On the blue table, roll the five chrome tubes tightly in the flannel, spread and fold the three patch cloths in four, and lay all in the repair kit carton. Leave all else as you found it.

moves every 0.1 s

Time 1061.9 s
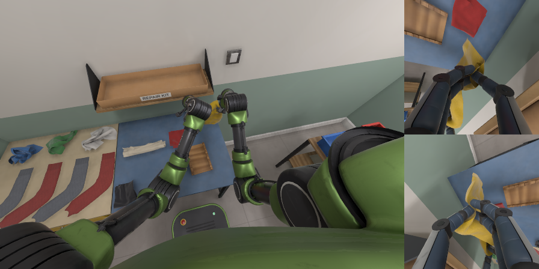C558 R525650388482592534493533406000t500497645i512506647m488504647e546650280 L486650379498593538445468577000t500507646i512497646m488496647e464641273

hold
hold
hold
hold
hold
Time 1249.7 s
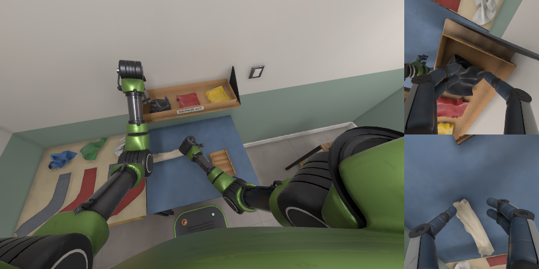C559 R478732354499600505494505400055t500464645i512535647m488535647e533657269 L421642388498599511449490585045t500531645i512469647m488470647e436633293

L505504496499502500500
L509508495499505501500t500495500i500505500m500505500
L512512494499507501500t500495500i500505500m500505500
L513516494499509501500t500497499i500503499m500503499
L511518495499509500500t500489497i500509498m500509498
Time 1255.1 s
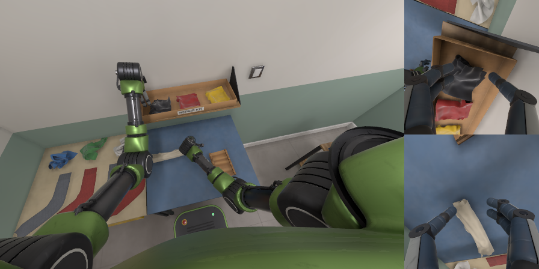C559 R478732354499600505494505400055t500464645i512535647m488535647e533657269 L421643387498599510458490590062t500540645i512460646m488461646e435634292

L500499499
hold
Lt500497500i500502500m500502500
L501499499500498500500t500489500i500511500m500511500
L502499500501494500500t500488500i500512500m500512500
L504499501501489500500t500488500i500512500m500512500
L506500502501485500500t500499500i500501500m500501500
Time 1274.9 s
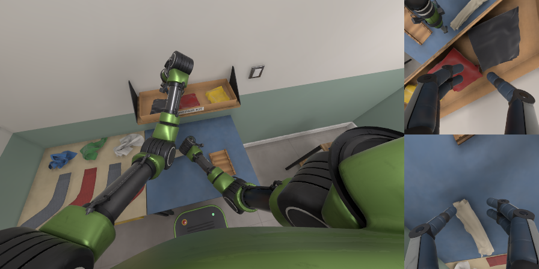C559 R478732354499600505494505400055t500464645i512535647m488535647e532657269 L459641391497599513412491547042t500537645i512477647m488477647e458624299

hold
hold
hold
L496496493501502500500i500487500m500487500
L492493486501505501500
R499499500500499500500 L485491476501509501500
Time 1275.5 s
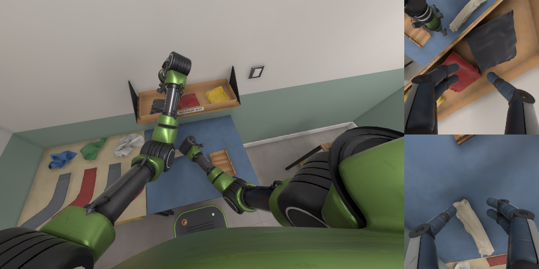C559 R477732353499600505494505400055t500464645i512535647m488535647e532657269 L457639388497599514415490551052t500537645i512467647m488467647e456626297

R499499500500498500500 L481491469500512502500
R499499501500497500500 L477492462500514502500
R499499501500497500500 L475494458500516503500
R498499502500496500500 L474498456500516503500
R498500502501496500500 L475502455500515503500
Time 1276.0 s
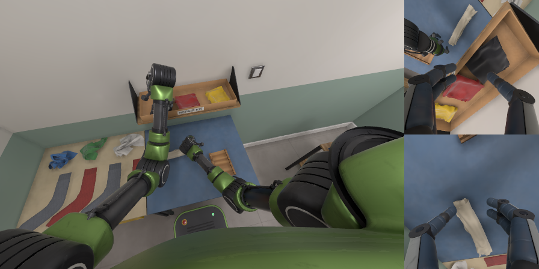C559 R477731355499600505498505400055t500464645i512535647m488535647e532657270 L447637372497599516428487569055t500537645i512465647m488465647e451638287

R498500503501496500500 L477507455500513503500
R499501503500497500500 L479511455500512502500
R498500503500497500500 L480516456500512502500
R498501503500497500500 L479521458500511502500
R498501503500497500500 L478526462499511502500
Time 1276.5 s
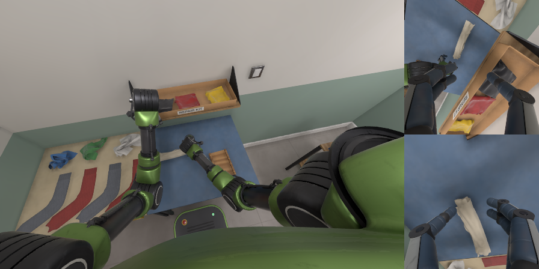C559 R476732356499600505503505400055t500464645i512535647m488535647e532657271 L438642355496598517441484579055t500537645i512465647m488465647e444650270

R498501503500496500500 L477530467499510502500
R498501504500496500500 L477535473498509501500
R499501504500496499500 L479539478498507500500
R499501504 L480543482498505500500
R498501503500497500500 L482544485498504500500
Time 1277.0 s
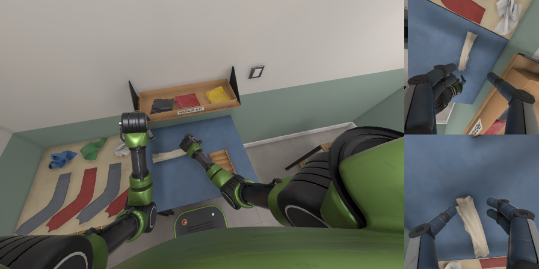C559 R475733359499600505508505400055t500464645i512535647m488535647e531656273 L427660343497599515453486587055t500537645i512465647m488465647e439657251

R498501503 L483545487498504501500
R499501502499497500500 L485546489498504500500
R499501503 L486547490498503500500
R499501503499497500500 L487548492498503500500
R498501503500497500500 L489548494498503500500
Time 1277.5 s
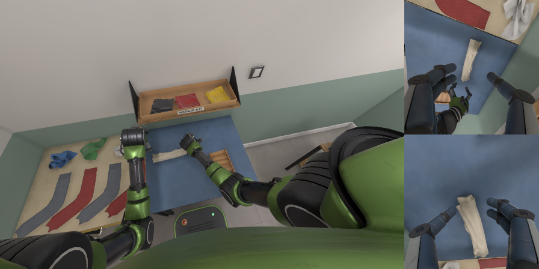C559 R475734360499600503513504401055t500464645i512535647m488535647e529656275 L421681339498599511458489590055t500537645i512465647m488465647e439659238

R498501503500497500500 L489549496498503500500
R498501504500498500500 L491549497498503500500
R498501504500498500500 L491549499
R498502503500498500500 L491549501499502500500
R498502503500498500500 L492549503498501500500
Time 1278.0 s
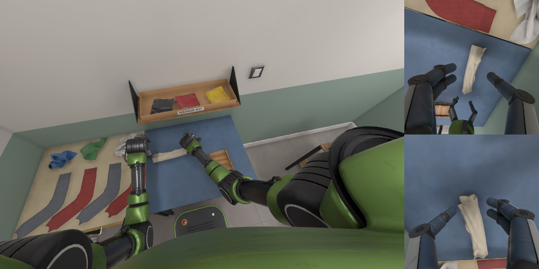C559 R474734362499600503516503401055t500464645i512535647m488535647e528655277 L417701339498600508461492592055t500537645i512464647m488465647e439660234

R498502503500498500500 L492548505498501500500
R498502504500498500500 L492548507498502500500
R498502503500498500500 L492548509
R498502503500498500500 L493547510499502500500
R498502503500498500500 L494545510499501500500
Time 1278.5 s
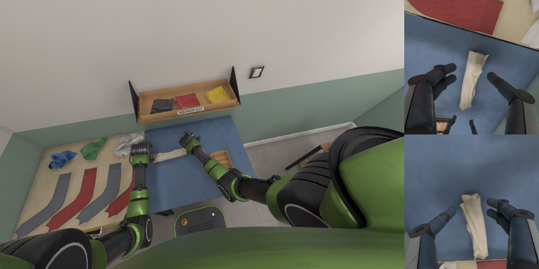C559 R472736363499600503519503402055t500464645i512535647m488535647e527654279 L413722342499600505463495593055t500537645i512464647m488465647e437659239

R499502503 L496541510499501500500
R499501502501499500500 L497533509
R500501501501499500500 L498524507500501500500
L499513504
hold
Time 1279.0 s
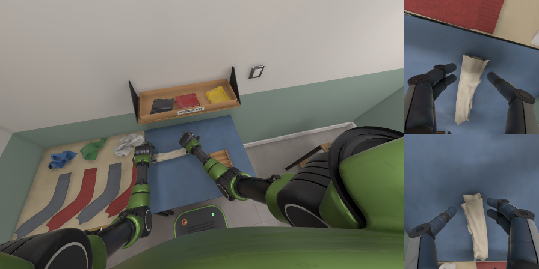C559 R472737364499600504521504402055t500464645i512535647m488535647e526653280 L411737346499600503464497593055t500537645i512464647m488465647e436658246

hold
L501499499
hold
hold
hold
R500499500 L501499500
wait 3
R500502499t500496500i500504500m500504500 L501501500t500504500i500496500m500496500
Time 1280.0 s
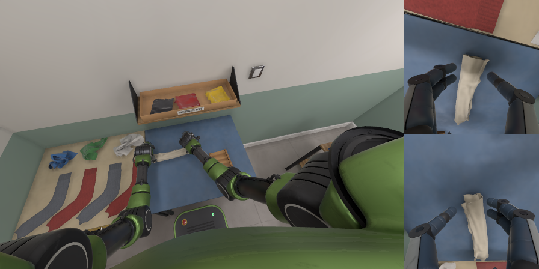C559 R472737365499600504521504402055t500464645i512535647m488535647e526653280 L412737347499600504464496593055t500537645i512464647m488464647e436658246

R500505499 L501504500t500505500i500495500m500495500
R500509499 L501509500t500504500
R500512499 L500512500
R500515500 L500515501
R500516500 L500516501
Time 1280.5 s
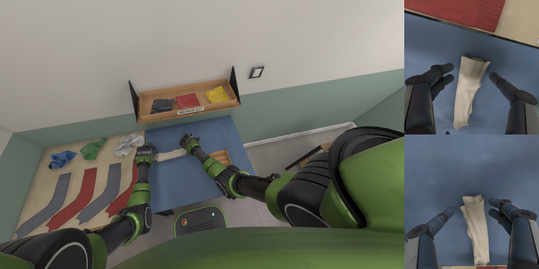C559 R471742365499600504521504402062t500460645i512539647m488539647e524652282 L412742347499600504464496593064t500541645i512460647m488460647e435658248

R500517500501500501500 L500517501501500500500
R501517499 L500517501
R501516500 L500516501
R500514500501500500500 L500514500501500501500
R500512500 L500511500
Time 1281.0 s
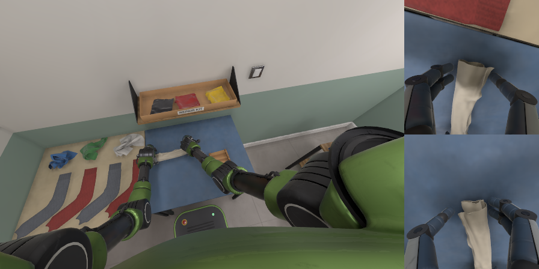C559 R471749365499600505521505402062t500460645i512539647m488539647e522650286 L411749348499600505464495593064t500541645i512460647m488460647e435657252

R500508499 L501508500
R500504499 L501504500
L501502499
hold
hold
hold
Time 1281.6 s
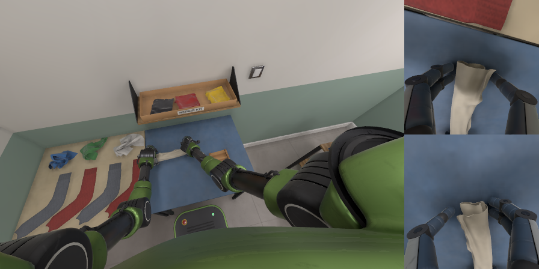C559 R471751365499600505521505402062t500460645i512539647m488539647e520649287 L411751348499600505464495593064t500541645i512460647m488460647e434656253

R502499499t500505500i500495500m500495500 L500499499t500495500i500505500m500505500
R503499500 L499499499
Rt500505500m500495500 Lt500495500i500505500m500505500
Rt500505500i500494500m500495500 Lt500495500i500505500m500505500
Rt500505500i500494500m500495500 Lt500495500i500505500m500505500
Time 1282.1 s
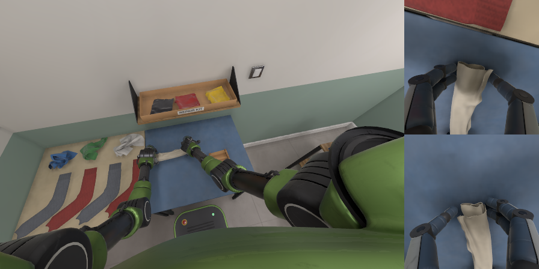C559 R472751365499600505521505402052t500465646i512534647m488534647e521649287 L411751348499600505464495593054t500536645i512465647m488465647e434656253

Rt500505500i500494500m500495500 Lt500495500i500505500m500505500
Rt500505500i500494500m500494500 Lt500495500i500505500m500505500
Rt500505500i500494500m500494500 Lt500495500i500505500m500505500
Rt500505500i500494500m500494500 Lt500495500i500505500m500505500
Rt500505500i500494500m500494500 Lt500495500i500505500m500505500
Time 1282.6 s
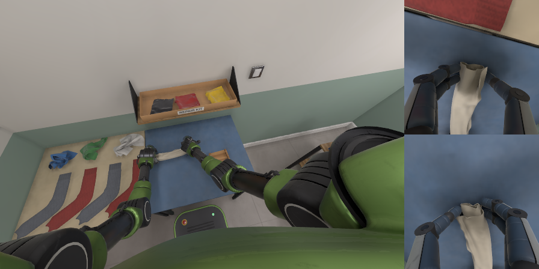C559 R472751365499600505521505402034t500473646i512524647m488526647e521649287 L411751348499600505464495593038t500528645i512473647m488472647e434656253

Rt500505500i500494500m500494500 Lt500495500i500505500m500505500
Rt500505500i500494500m500494500 Lt500495500i500505500m500505500
Rt500505500i500494500m500494500 Lt500495500i500505500m500505500
Rt500505500i500494499m500494499 Lt500495500i500505500m500505500
Rt500505500i500494499m500494499 Lt500495500i500505500m500505500
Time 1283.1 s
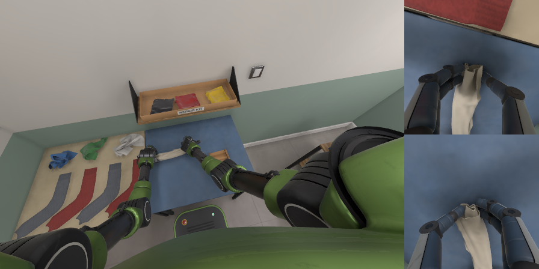C559 R472751365499600505521505402021t500480646i512517647m488519647e521649287 L411751348499600505464495593025t500521645i512479647m488478647e434656253

Rt500505500i500494500m500494500 Lt500495500i500505500m500506500
Rt500505500i500495500m500495500 Lt500495500i500505500m500506500
Rt500505500i500495500m500495500 Lt500495500i500506500m500506500
Rt500505500i500494500m500494500 Lt500495500i500506500m500506500
Rt500505500i500495500m500494500 Lt500495500i500506500m500506500
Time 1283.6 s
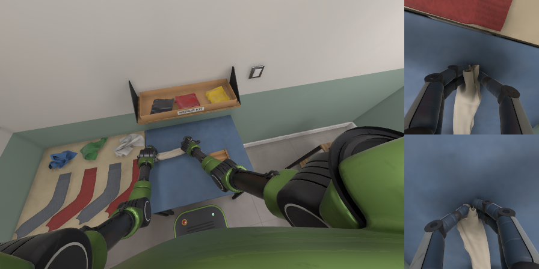C559 R472751365499600505521505402006t500488646i512508647m488512647e521649287 L411751348499600505464495593010t500513646i512487647m488486647e434656253

Rt500506500i500495500m500494500 Lt500495500i500506500m500507499
Rt500506500i500494500m500493499 Lt500495500i500506500m500507499
Rt500506500i500494500m500492499 Lt500494500i500506500m500507499
Rt500506500m500492499 Lt500494500i500506500m500506500
Rt500507499m500492499 Lt500493499i500507499m500507499
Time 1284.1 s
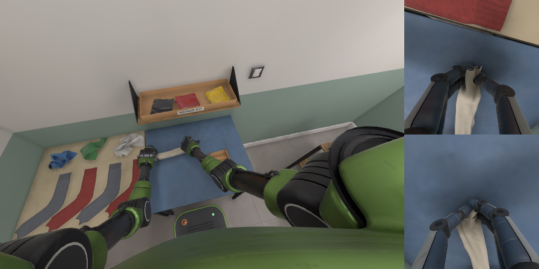C559 R472751365499600505521505402000t500492647i512502647m488508649e520649287 L411751348499600505464495593001t500510647i512493648m488490648e434656253

Rt500512494i500491496m500489495 Lt500498499i500507499m500508499
Rt500522488i500484492m500481491 Lt500490496i500508497m500509497
R501500499t500529482i500479488m500474486 Lt500480490i500515492m500516492
Rm500475487 Lt500472484i500521488m500522488
Rt500527483 Lt500471482i500522487m500523487
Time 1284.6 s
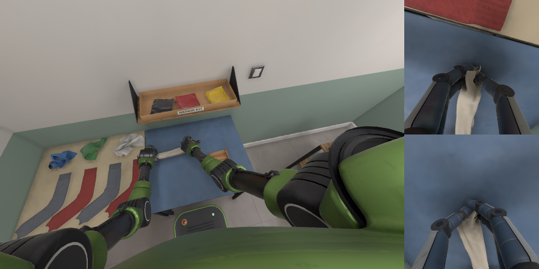C559 R472751365499600505521505402000t500495646i512498646m488508648e520649288 L411751348499600505464495593000t500508646i512495648m488493648e434656254

Li500522488m500522488
Lt500472483
hold
R501499499
R501498499 L500498500
R501496499 L500496500
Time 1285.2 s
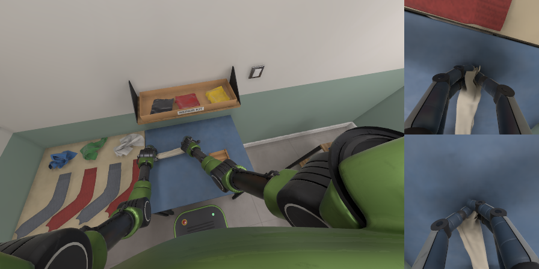C559 R472751365499600505521505402000t500495646i512498646m488508648e521649287 L411751348499600505464495593000t500508646i512495647m488493647e434656253

R501495499 L501495499
R501493499 L501493499
R500492499 L501492499
R500491499 L500491499
R500491500 L501491499500499500500
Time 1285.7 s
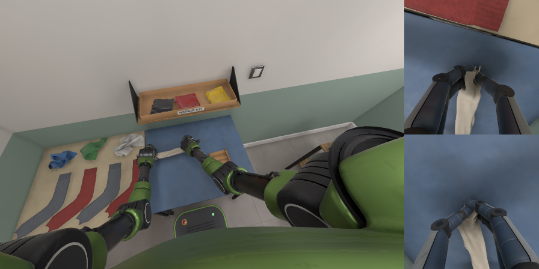C559 R472748365499600505521505402000t500495646i512498646m488508648e522651285 L411748348499600505464495593000t500508646i512495647m488493647e435657252

R501492499 L501492499
R501492499 L501492500
R501493499 L501493499
R500493500 L500494499
L501496499
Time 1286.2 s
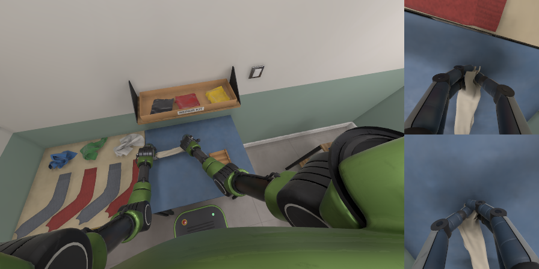C559 R472745365499600505521505402000t500495646i512498646m488508648e523652284 L411745348499600505464495593000t500508646i512495647m488493647e435657250

hold
hold
hold
hold
hold
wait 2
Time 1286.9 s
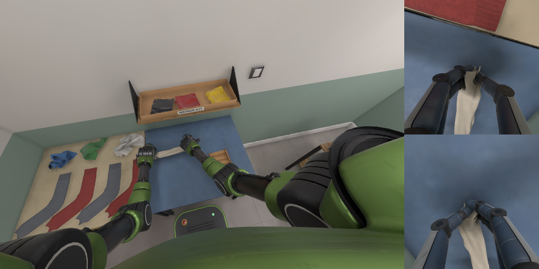C559 R471745365499600505521505402000t500495646i512498646m488508648e523652284 L411745348499600505464495593000t500508646i512495647m488493647e435657250

hold
hold
hold
hold
hold
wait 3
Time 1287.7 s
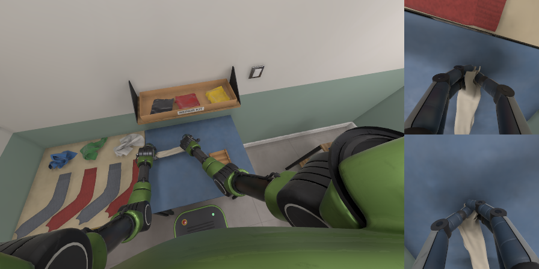C559 R471745365499600505521505402000t500495646i512498646m488508648e523652284 L411745348499600505464495593000t500508646i512495647m488493647e435657250

hold
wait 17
R502492498 L501492498501499500500
R502485497501500500500 L501485497
R504475495 L503474495501498501500
R505467493502500501500 L504466494501498501500
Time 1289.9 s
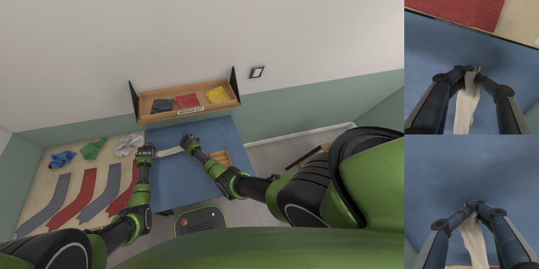C559 R472741364499600506521506402000t500495646i512498646m488508648e526653281 L412741347498600506463494593000t500508646i512495647m488493647e436658247

R506459493 L506460493501498502500
R507456492 L507456493501499502500
R507455493501500500500 L508455493501499502500
R508455492501501500500 L508454493501499502500
R508455492502501500500 L508454493501499502500
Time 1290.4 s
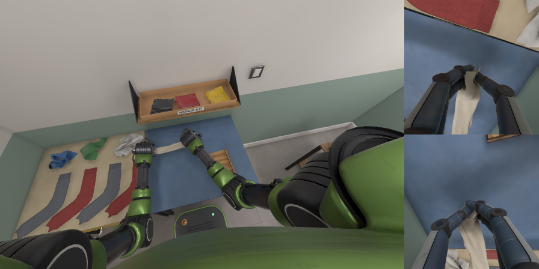C559 R475720362498600508520509402000t500495646i512498646m488508648e532657273 L415720345495600508461491591000t500508646i512495647m488493647e438659240

R508454492 L508454492
R509454492 L508454493501499501500
R509453493501501500500 L508454494501499501500
R509454494501501500500 L508454495501499502500
R508454496501501500500 L508454497501500502500
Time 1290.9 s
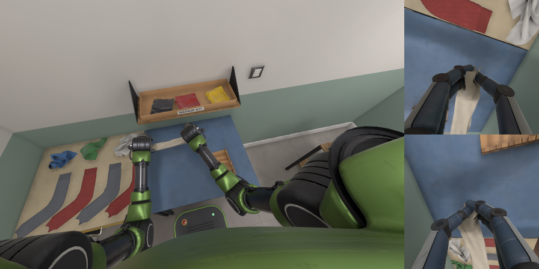C559 R478700359498599511519511402000t500495646i512498646m488508648e535658268 L418701342492599509460488591000t500508646i512495647m488493647e439660236

R508454497501501501500 L508454498501500502500
R509454497 L508454498
R509454497501500500500 L508453498501500502500
R509454497502500500500 L509453498
R508453497 L508453498501500502500
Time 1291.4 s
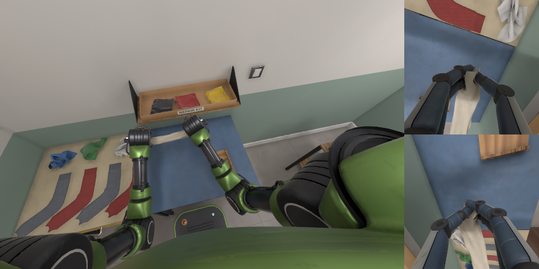C559 R481682358497599512519513403000t500495646i512498646m488508648e535658269 L421682342490599511460486591000t500508646i512495647m488493647e439659239

R508453498502501500500 L508454498501499502500
R508453498 L508454499
R508454499501501500500 L508454499501500502500
R508454500 L508453500501500502500
R508454501502501501500 L508454502501500502500
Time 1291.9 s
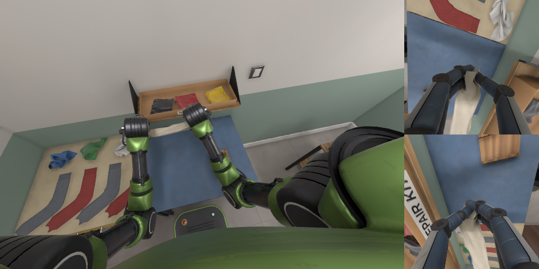C559 R485660358497599515517515403000t500495646i512498646m488508648e532657274 L425660342487598513461483590000t500508646i512495647m488493647e440658247

R507454505 L506454506501500502500
R505455509502500500500 L505455510501500502500
R503456516 L503457516501500502500
R501460521501500500500 L501460521501501502500
R499467527501500500500 L499467528501501502500
